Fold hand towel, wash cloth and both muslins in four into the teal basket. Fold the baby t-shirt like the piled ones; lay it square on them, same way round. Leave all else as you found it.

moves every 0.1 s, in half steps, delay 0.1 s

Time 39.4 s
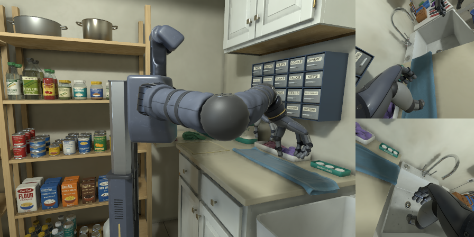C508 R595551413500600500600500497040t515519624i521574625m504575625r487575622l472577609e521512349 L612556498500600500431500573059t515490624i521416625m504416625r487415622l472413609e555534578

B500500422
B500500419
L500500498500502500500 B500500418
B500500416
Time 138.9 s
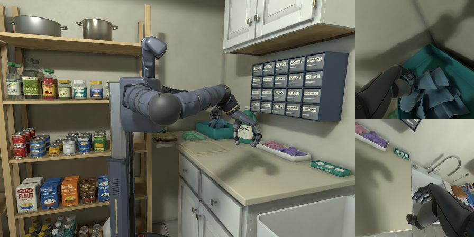C508 R571551451500600500599500488040t515519624i521574625m504575625r487575622l472577609e493513394 L591562688499600509527509404006t514448623i521427626m504427626r488435621l473432609e517510653

L503496490r500502499
Lr500500499
hold
Lr500502500
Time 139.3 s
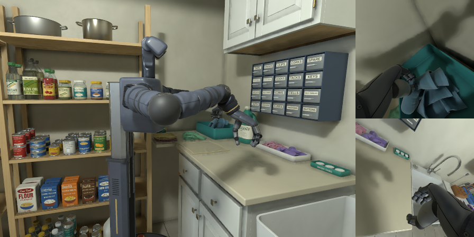C508 R571551451500600500599500488040t515519624i521574625m504575625r487575622l472577609e493513394 L591561685497599510528510404006t514448623i521427626m504427626r487436621l473432609e519509652

R500496498 L500496500r500502500
R500486498e500486500 L500486500e500486500
R500474500e500472500 L500472500r500501500e500470500
R500462500e500462500 L498462500e498460500
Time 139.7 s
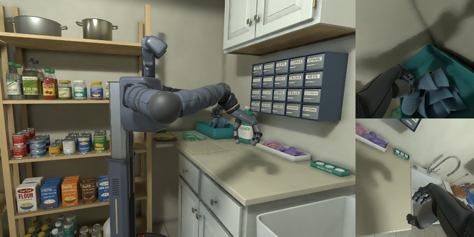C508 R571548451500600500599500488040t515519624i521574625m504575625r487575622l472577609e493512394 L591558685498600510528510404006t514448623i521427626m504427626r487437621l473432609e519508652

R498454500e500458500 L498454500r501500500e498458500
R498448500e502454500 L498448500r500499500e498456500
R500456500e502460502 L500456498e500462500
R500462500e500464500 L500460498r500501500e500464500
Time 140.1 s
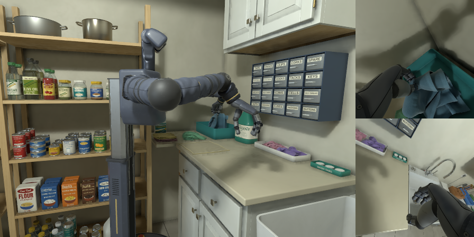C508 R571538451500600499599500488040t515519624i521574625m504575625r487575622l472577609e493503394 L591548686498600510528510404006t514448623i521427626m504427626r488436621l473432609e518499652

R500462500e500462500 L500460500e500460500
R500462500e500462500 L500460500e500460500
R500464500e500464500 L500462500r500500499e500464500
R498464500e500464500 L500464500r500499500e500464500
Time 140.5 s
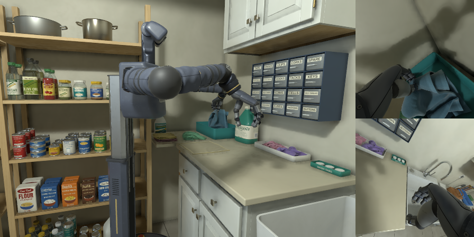C508 R571530451500600500599500488040t515519624i521574625m504575625r487575622l472577609e493494394 L591540685498600510528510404006t514448623i521427626m504427626r488436621l473432609e518491652

R500464498e500464500 L500464500r500501500e500464500
R500468498e498466500 L500468498r500502500e500468500
R500464500e500464500 L500462498e498464500
R498460500e500462500 L498460500r500499500e498460500
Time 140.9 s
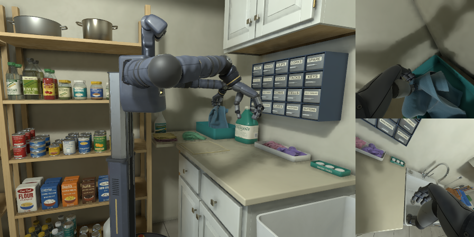C508 R571523451500600500599500488040t515519624i521574625m504575625r487575622l472577609e493487394 L591533685498600510528510404006t514448623i521427626m504427626r488437621l473432609e519484652

R498462500e500462500 L498462500e500462500
R500466500e500464500 L500464500e500464500
R500464500e500464500 L500462500r500502499e500464500
R500464500e500464500 L500462500e500464500
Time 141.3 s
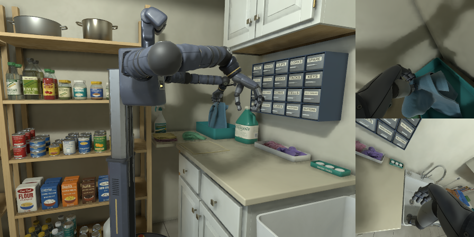C508 R571514451500600500599500488040t515519624i521574625m504575625r487575622l472577609e493479394 L591524686498600510528510404006t514448623i521427626m504427626r487435621l473432609e518475652

R500466498e498464500 L500466500e500464500
R500476498e498466500 L500476498r500502500e500464500
R500488500 L500488498
Lr500501500
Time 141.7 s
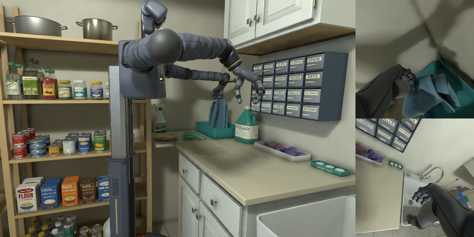C508 R571508451500600500599500488040t515519624i521574625m504575625r487575622l472577609e493471394 L591518685498600510528510404006t514448623i521427626m504427626r487437621l473432609e519467652

Lr500499500
hold
hold
R498498498 Lr501502500
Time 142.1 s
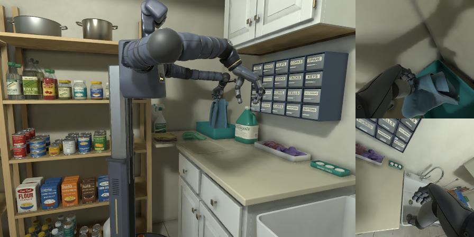C508 R571508451500600500599500488040t515519624i521574625m504575625r487575622l472577609e493470394 L591518685497600510528510404006t514448623i521427626m504427626r487436621l473432609e519467652

hold
L498498500r500501500
Lr500499500
Lr500498500
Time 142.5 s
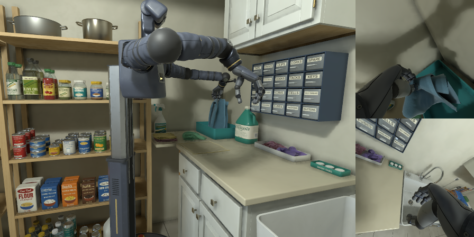C508 R571508451500600500599500488040t515519624i521574625m504575625r487575622l472577609e493470394 L591518685498600510528510404006t514448623i521427626m504427626r488437621l473432609e519467652

Lr500499500
Lr500502499
Lr500503499
hold
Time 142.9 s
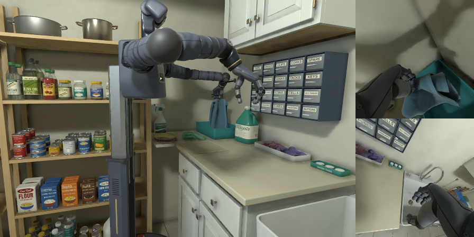C508 R571508451500600500599500488040t515519624i521574625m504575625r487575622l472577609e493470394 L591518686498600510528510404006t514448623i521427626m504427626r488436621l473432609e519467652

hold
Lr500501500
hold
hold
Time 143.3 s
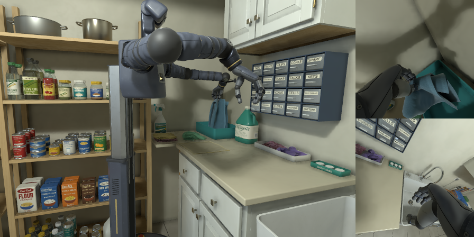C508 R571508451500600500599500488040t515519624i521574625m504575625r487575622l472577609e493470394 L591518685498600510528510404006t514448623i521427626m504427626r488437621l473432609e519467652

Lr501500500
hold
hold
Lr499501500
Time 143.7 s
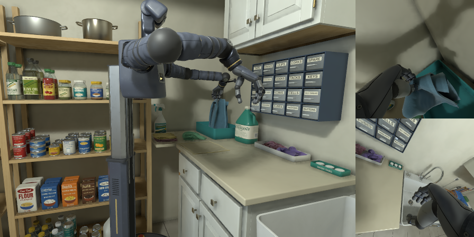C508 R571508451500600500599500488040t515519624i521574625m504575625r487575622l472577609e493470394 L591518685498600510528510404006t514448623i521427626m504427626r488436621l473432609e519467652

hold
hold
Lr500499500
hold
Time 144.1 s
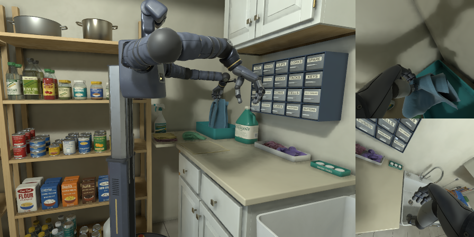C508 R571508451500600500599500488040t515519624i521574625m504575625r487575622l472577609e493470394 L591518685498600510528510404006t514448623i521427626m504427626r487436621l473432609e519467652

hold
Lr500501500
Lr500502499
hold
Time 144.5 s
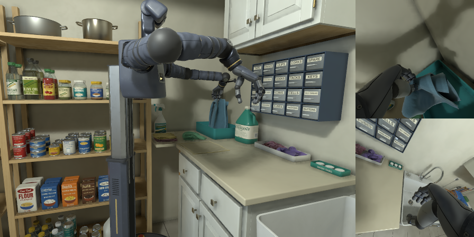C508 R571508451500600500599500488040t515519624i521574625m504575625r487575622l472577609e493470394 L591518685498600510528510404006t514448623i521427626m504427626r487436621l473432609e519467652

hold
hold
R500502500 L500496500
R500508500e500508500 Le498506500
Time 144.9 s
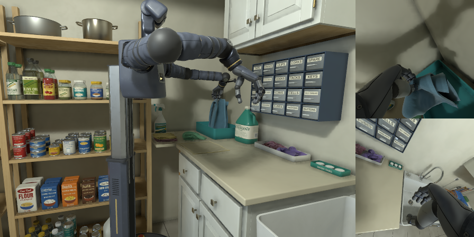C508 R571508451500600500599500488040t515519624i521574625m504575625r487575622l472577609e493470394 L591518685498600510528510404006t514448623i521427626m504427626r487436621l473432609e519467652

R498516500e500516500 Le498512500
R498524500e500526500 Le498520502
R500530498e500532500 Le498524500
R500534498e500536500 Le498528500
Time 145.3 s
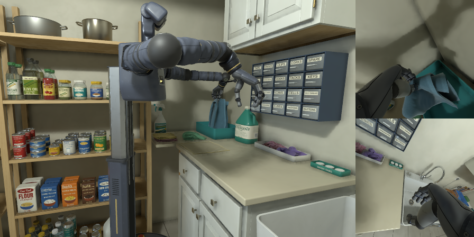C508 R571513451500600500599500488040t515519624i521574625m504575625r487575622l472577609e493474394 L591518686498600510528510404006t514448623i521427626m504427626r487436621l473432609e518469652

R500536500e500536500 Le500530500
R500538500e500538500 Le500532500
R500536500e500538500 Le500530500
R500534500e500534500 Le502526500
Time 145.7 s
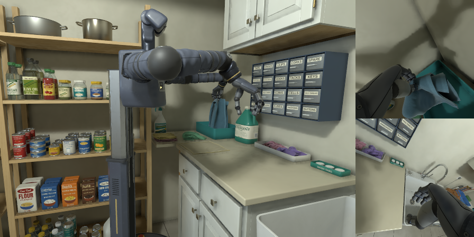C508 R571521451500600500599500488040t515519624i521574625m504575625r487575622l472577609e493482394 L591518686498600510528510404006t514448623i521427626m504427626r487436621l473432609e518476652

R498530500e500530500 L500500498e502522500
R498524498e500524500 Le502518500
R500514498e502516502
R500506500
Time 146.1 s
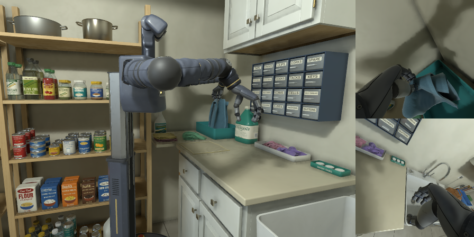C508 R571526451500600500599500488040t515519624i521574625m504575625r487575622l472577609e493488394 L591518685498600510528510404006t514448623i521427626m504427626r487436621l473432609e519481652

hold
R498500500
hold
hold
hold
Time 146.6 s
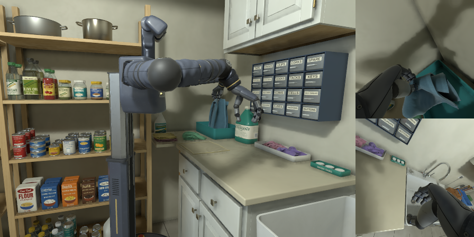C508 R571527451500600500599500488040t515519624i521574625m504575625r487575622l472577609e493489394 L591518685498600510528510404006t514448623i521427626m504427626r487436621l473432609e519481652

L505494489
L509488479500502498500
L514486470500502496500
L514488466497500494500
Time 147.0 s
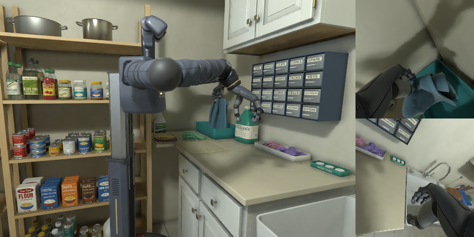C508 R571527451500600500599500488040t515519624i521574625m504575625r487575622l472577609e493489394 L592517683498600509527510404006t514448623i521427626m504427626r487436621l473432609e520481651

L513492462
L513496460498500498500
L513502460
L511506462
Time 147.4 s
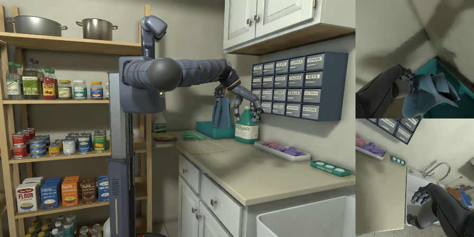C508 R571527451500600500599500488040t515519624i521574625m504575625r487575622l472577609e493489394 L596515675501600508527507404006t514448623i521427626m504427626r487437621l473432609e522481650

L510508467
L508510471
L504506483
L500504496
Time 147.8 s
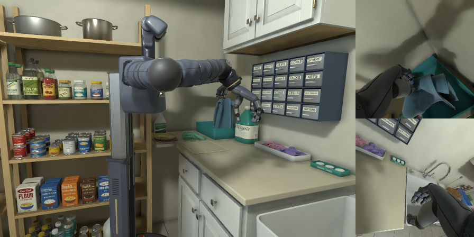C508 R571527451500600500599500488040t515519624i521574625m504575625r487575622l472577609e493489394 L598517668501600508527507404006t514448623i521427626m504427626r487437621l473432609e525482648

L499508504502500500500
L497516508
L496522513502500500500
L496524515502500500500
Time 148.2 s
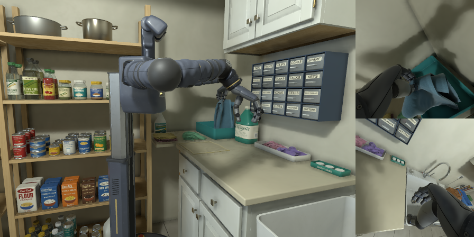C508 R571527451500600500599500488040t515519624i521574625m504575625r487575622l472577609e493489394 L598519668501600509527508404006t514448623i521427626m504427626r487437621l473432609e524482648

L494526515504500501500
L494528515
L494528515504500500500
L494528517
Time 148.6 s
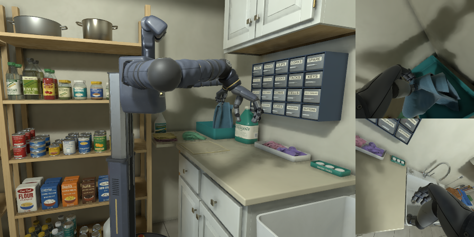C508 R571527451500600500599500488040t515519624i521574625m504575625r487575622l472577609e493489394 L597525672500599511527510404006t514448623i521427626m504427626r487437621l473432609e523484649

L494528519502500502500
L493528521502500502500
L493528521
L493528521502500500500
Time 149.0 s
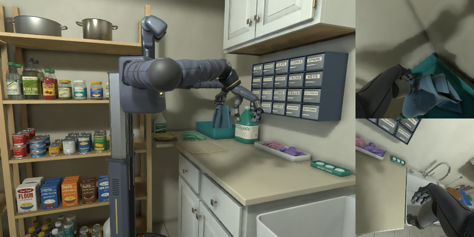C508 R571527451500600500599500488040t515519624i521574625m504575625r487575622l472577609e493489394 L596532676500599513527512404006t514448623i521427626m504427626r487437621l473432609e522486650

L493528521
L493526521502500500500
L493524521
L493524521
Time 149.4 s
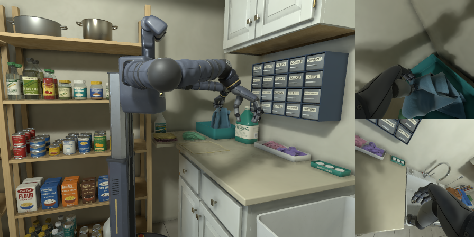C508 R571527451500600500599500488040t515519624i521574625m504575625r487575622l472577609e493489394 L594538680500599514527513405006t514448623i521427626m504427626r487437621l473432609e520487651

L492522519
L492520519
L494518519502500500500
L494516515
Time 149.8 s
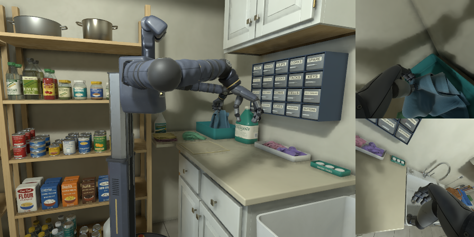C508 R571527451500600500599500488040t515519624i521574625m504575625r487575622l472577609e493489394 L593543685500599514527513405006t514448623i521427626m504427626r487437621l473432609e519488651

L497508508
hold
hold
hold
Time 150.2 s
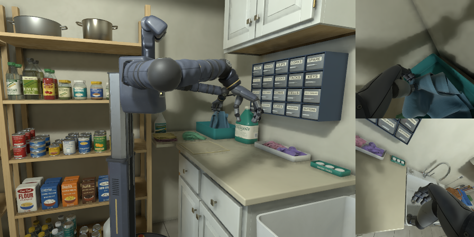C508 R571527451500600500599500488040t515519624i521574625m504575625r487575622l472577609e493489394 L592545687500599515527514405006t514448623i521427626m504427626r487437621l473432609e519489652

hold
hold
L500500498
hold
hold
